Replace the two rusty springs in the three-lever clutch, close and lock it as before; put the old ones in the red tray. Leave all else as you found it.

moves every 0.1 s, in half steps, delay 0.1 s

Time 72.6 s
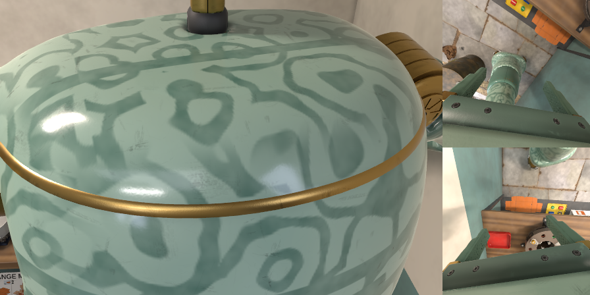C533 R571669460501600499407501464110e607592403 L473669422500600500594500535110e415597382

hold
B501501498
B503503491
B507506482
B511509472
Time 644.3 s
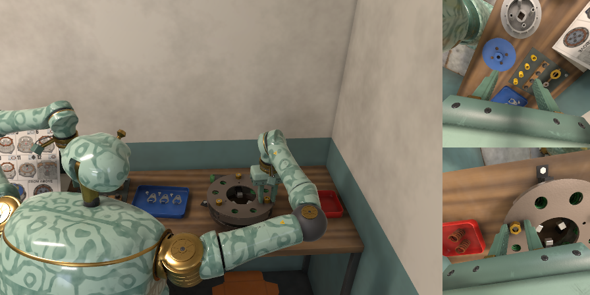C533 R540723510499600499403499474030e556680441 L390699507500600500459500591067e321663512

R500498500500376500500
R500498500500376500500
R500498500502376499500e497480499
R499498498502374499500
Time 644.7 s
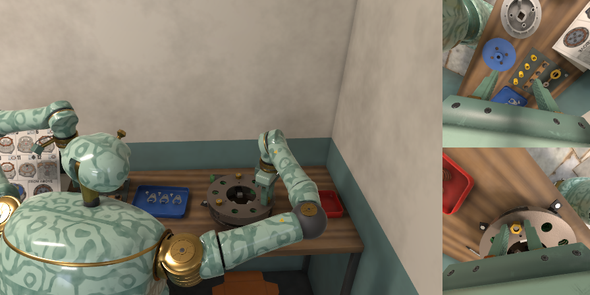C533 R540723510499600499460498408030e555678440 L390699507500600500459500591067e321663512

R499498498502376499500
R499500498500376500500
R500500500500376500500
R499498498502376499500
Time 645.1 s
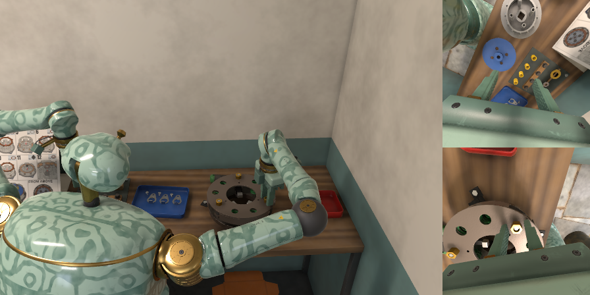C533 R540723509499600498547499412030e555675440 L391699507500600500459500591067e321662512

R499498498502376499500
R499498498500376500500
R500498500500376500500
R500498500500376500500
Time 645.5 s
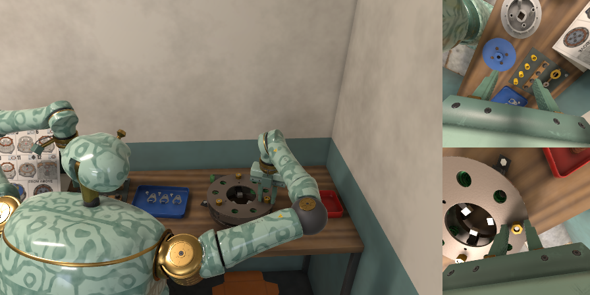C533 R540723509499600499598501481030e555673440 L391699507500600500459500591067e321662512

R501500497500376500500e496484495
R499498498502376499500
R499498498500376500500
R500498500500376500500
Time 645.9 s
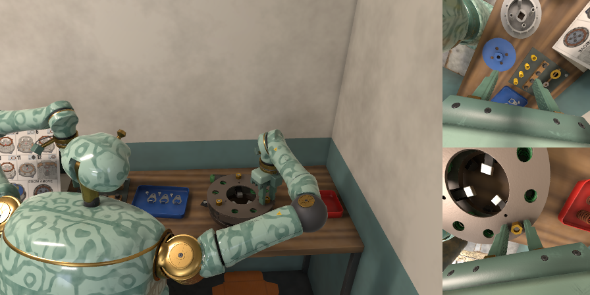C533 R540723509499600499576501565030e554670439 L390699507500600500459500591067e321663512

R500498500500376500500
R499498498500376500500
R499500498500376500500
R500498500500376500500
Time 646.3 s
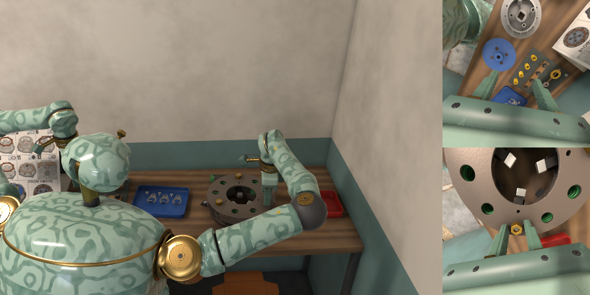C533 R540723509499600499496501600030e554669439 L390699507500600500459500591067e321662512

R500498500500384500500
R499498498500426500500
R499500498500472500500
hold
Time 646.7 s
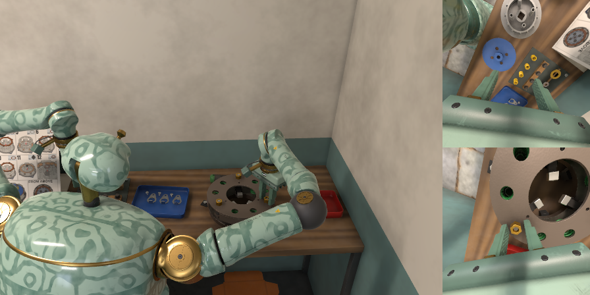C533 R540723509499600499435500576030e553668439 L390699507500600500459500591067e321662512

R500500500500500500500
hold
R499498498500500500470
R499498498500506500500
R499498498500518500500
